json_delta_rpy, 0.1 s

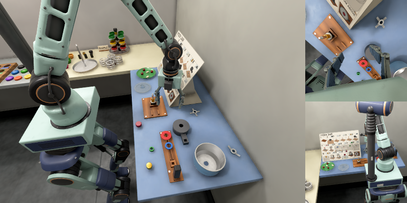R 444 77 919, 0 0 -100, 92 -39 0, 96. Base. Camera 320 -415 1435, 6 71 -70, 99 -14 -5

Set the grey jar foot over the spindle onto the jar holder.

{"arm": {"position": {"x": 11.3, "y": -18.8, "z": -7.1}, "rotation": {"roll": 0.2, "pitch": -0.1, "yaw": -1.4}, "grip": 0.75}}
